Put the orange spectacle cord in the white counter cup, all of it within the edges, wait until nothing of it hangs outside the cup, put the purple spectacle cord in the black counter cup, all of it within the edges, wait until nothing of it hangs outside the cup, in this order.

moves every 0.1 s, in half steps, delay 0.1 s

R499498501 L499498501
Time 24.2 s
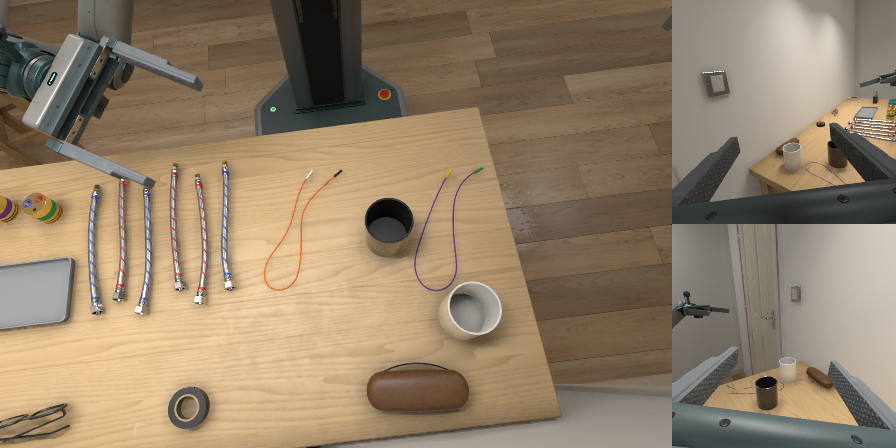C570 R442612323591507460459518410128e369670405 L608608341431507428428498569128e618651448

hold
R503496503499498499500
R510490504499496496500e501500496
R520482506499494493500e501498493
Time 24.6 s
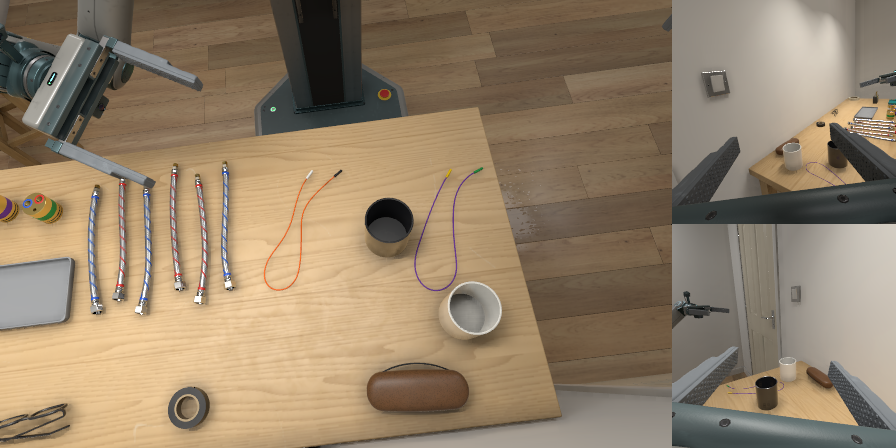C570 R443612323592507460460518410128e369670405 L608608341431507428428498569128e618651448

R527476507497492489500e500496489
R535468507499490484500e503496486
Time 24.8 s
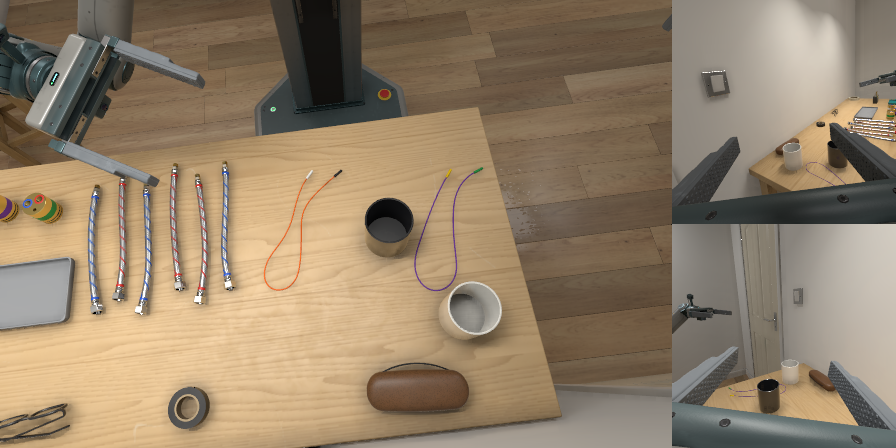C570 R444611323592505462462518410128e369670405 L608608341431507428428498569128e618651448

R544464510499488482500e503496483 L497498503
R548456512499486479500e506494480
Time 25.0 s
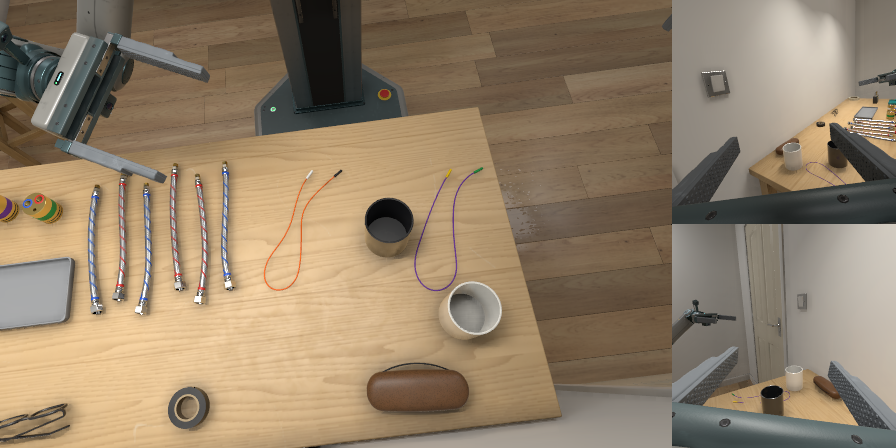C570 R448607323594500465466520408128e369669403 L609608341431507428428498569128e618651448

R554452515499486476500e506494477
R556446515500484472500e506494475
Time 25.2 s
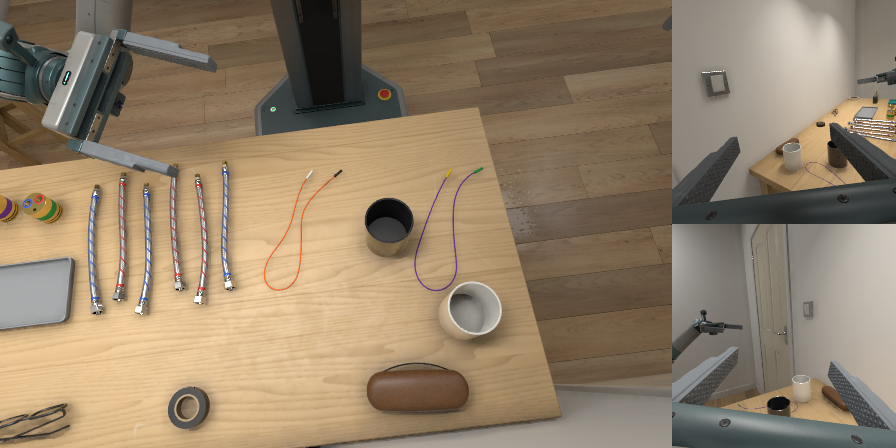C570 R452605324595495468470521407128e369669402 L608608341431507428428498569128e618651448

R559444515505484470500e506492472
R559442515507482468500e507490470
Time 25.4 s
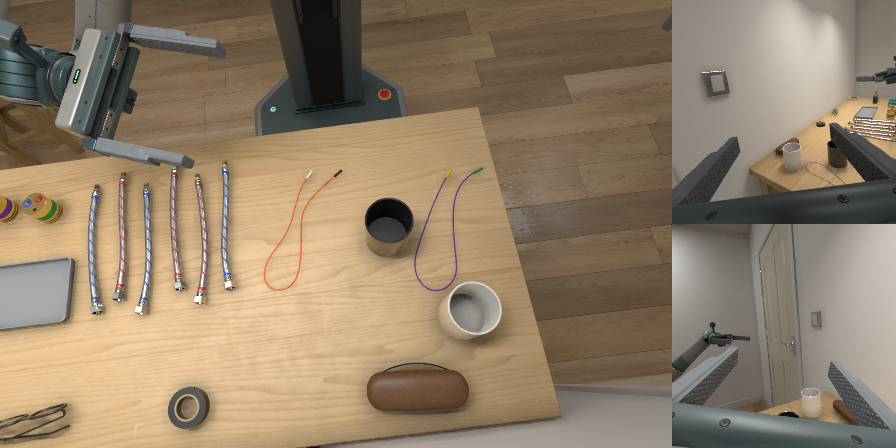C570 R457600325595488473476523406128e370668400 L608608341431507428428498569128e617651448

R559442512510482465500e509490469
R561446508514484463500e509490469
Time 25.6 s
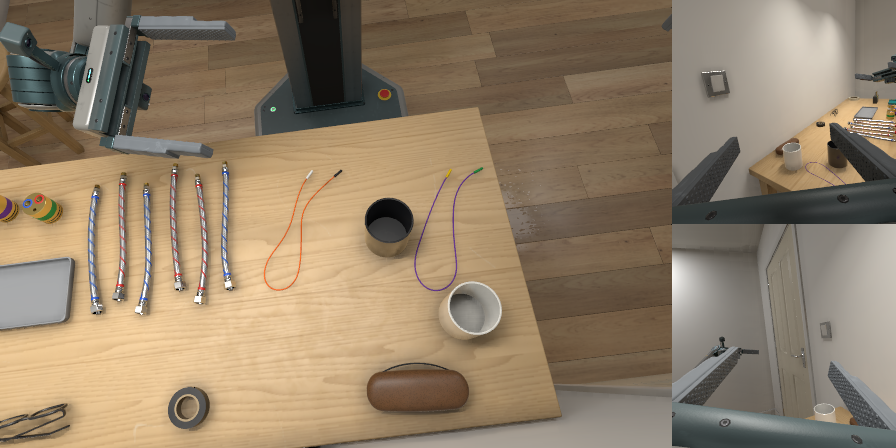C570 R462595326595479478484527405128e370667397 L608608341431507428428498569128e618651448

R561450502520486463500e509488466
R561458496524486465500e507486465
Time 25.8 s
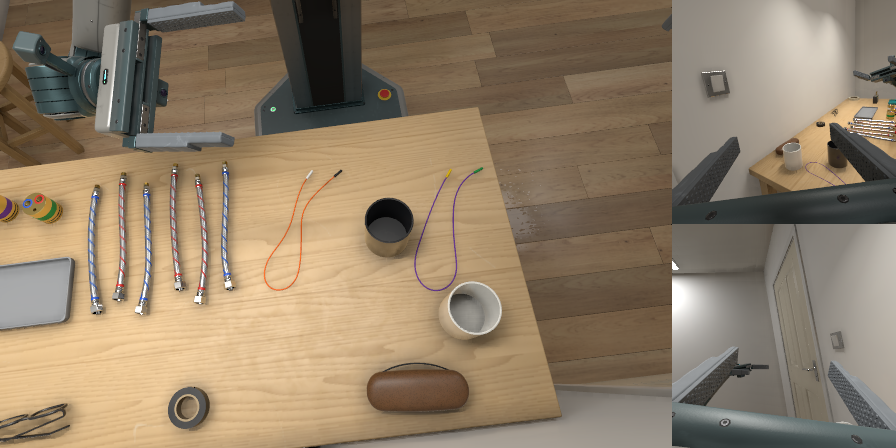C570 R468590327594470482492532406128e371666394 L608608341431507428428498569128e618651448

R558468488530488468500e507484465
R560480478534492469500e507482465
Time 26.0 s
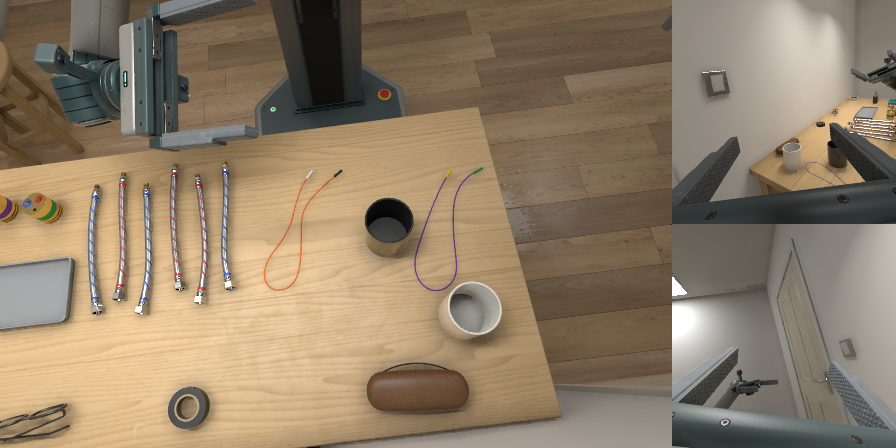C570 R474586327590461483500539408128e371665391 L608608341431507428428498569128e618651448

R560496469541494473500e507482465
R564518460545498478500e506480463
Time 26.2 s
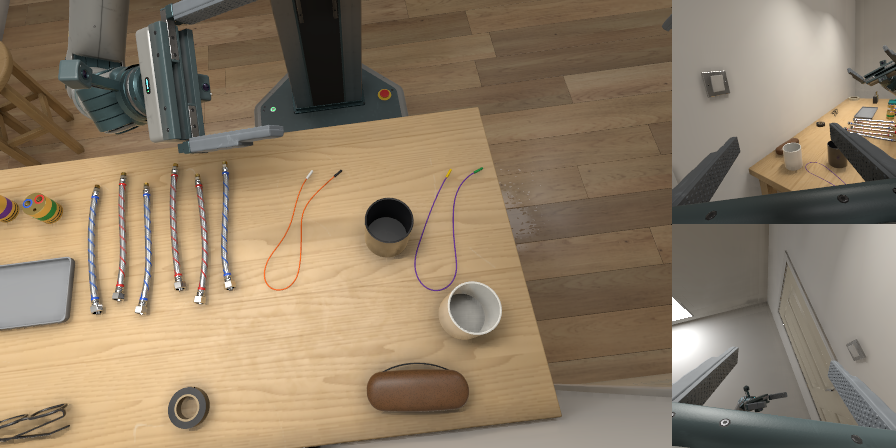C570 R479584325587454482507548413128e372663388 L608608341431507428428498569128e618651448

R565540452551500483500e506478463
R570564448552504491500e505476462
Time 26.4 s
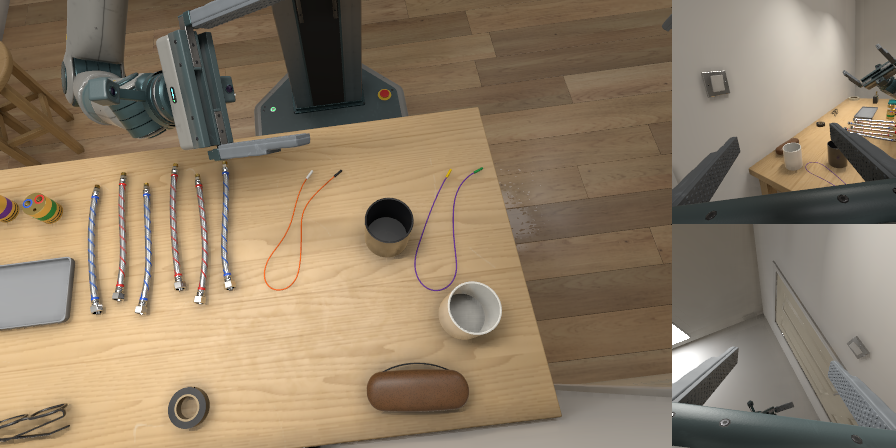C570 R487586320583450475514562422128e373661383 L608608341431507428428498569128e618651448

R570588445557508498500
R564604443557514503500
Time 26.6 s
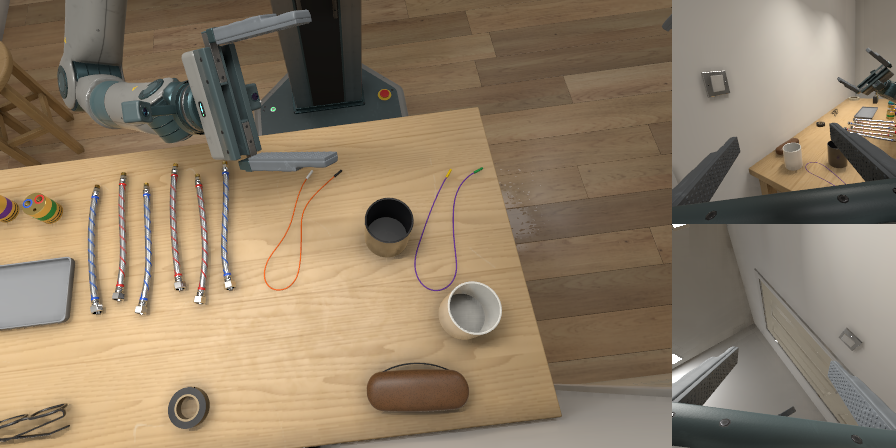C570 R492590317582451469515570431128e374660381 L608608341431507428428498569128e618651448

R554602441554518509500e505466453
R543588441549522513500e510460445
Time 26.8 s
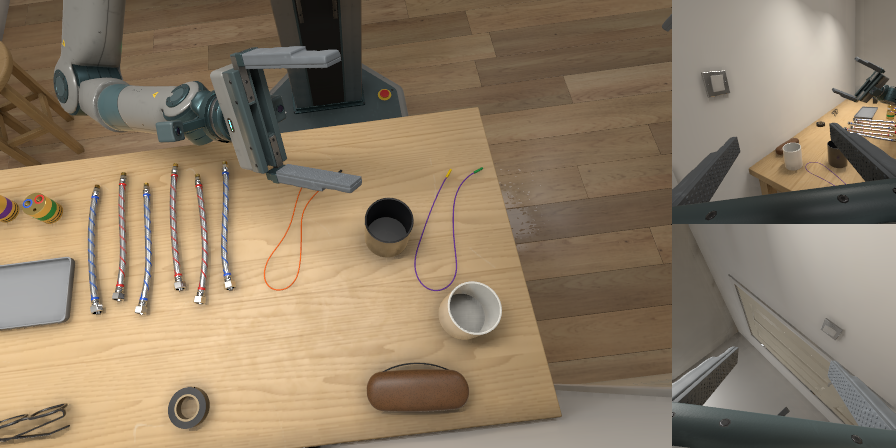C570 R498599311580458458513581443128e374658378 L608608341431507428428498569128e618651448

R533570442544524519500e515454438
R527560448539524523500e519448434
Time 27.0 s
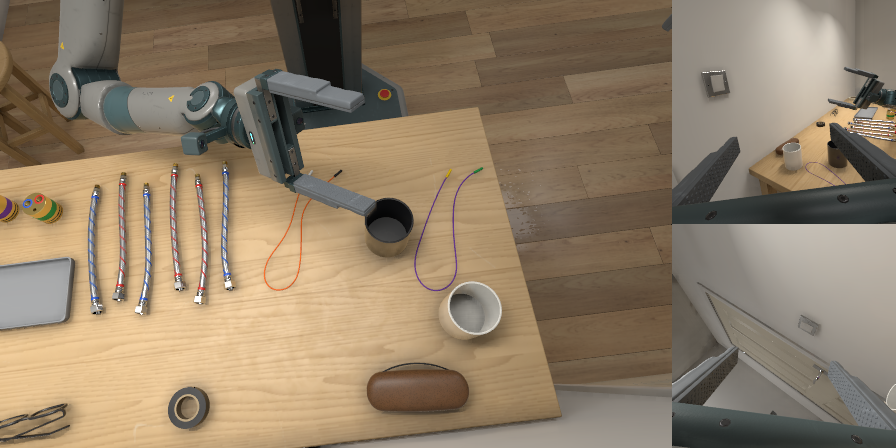C570 R502607306579467447507589456128e375655374 L608608341431507428428498569128e618651448

R522558456537524529500e522444434
R516562468534522534500e523442435
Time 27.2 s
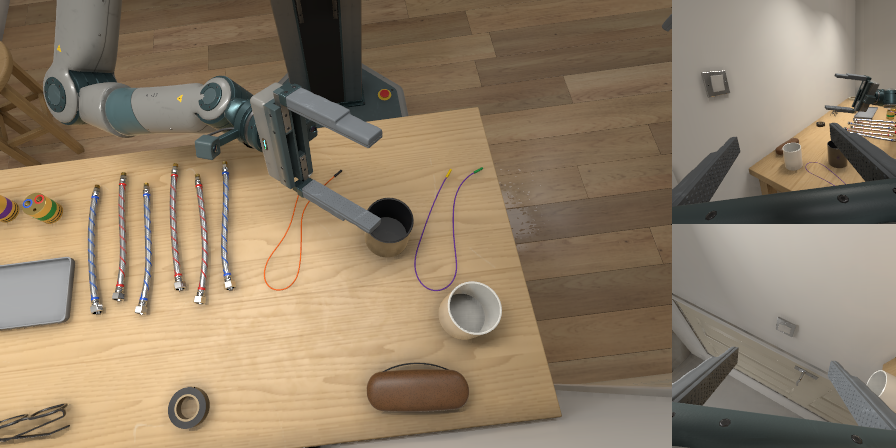C570 R505613301576479438499594467128e377651369 L608608341431507428428498569128e618651448

R511572480534520540500e523440438
R504580493532516547500e523440441
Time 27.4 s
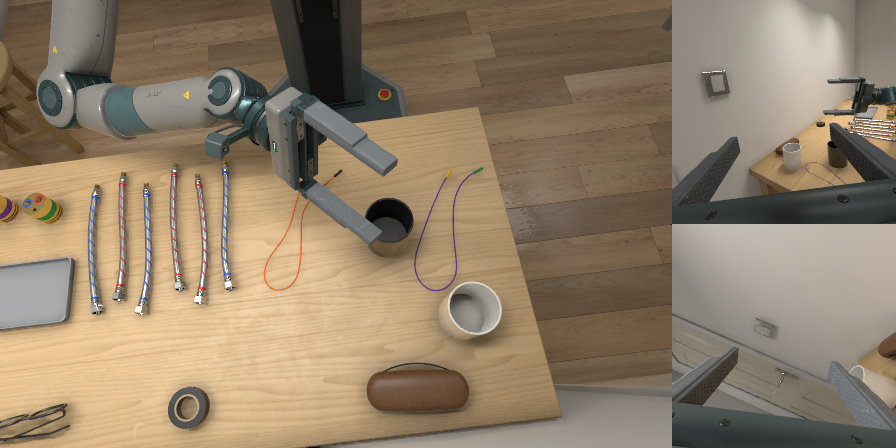C570 R507618297573493432488597478128e379647363 L608608341431507428428498569128e618651448

R494586503531514551500
R483590514529510555500
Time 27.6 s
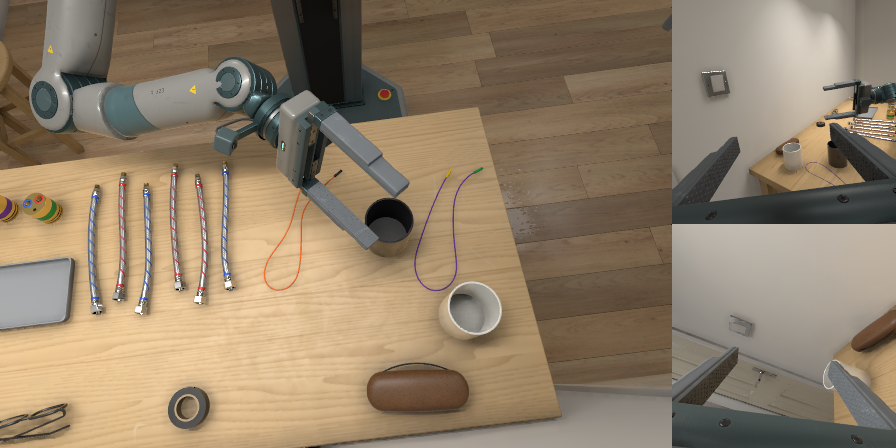C570 R508625296569510428474596488128e381642358 L608608341431507428428498569128e617651448

R473588524526508558500
R463584531525506560500
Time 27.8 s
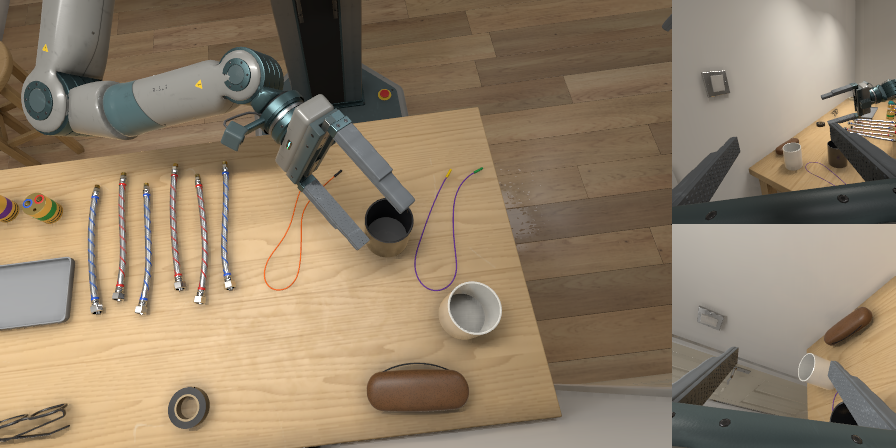C570 R507633297563527427459591498128e383637354 L608608341431507428428498569128e617651448

R452578536524504561500
R443572539522502562500
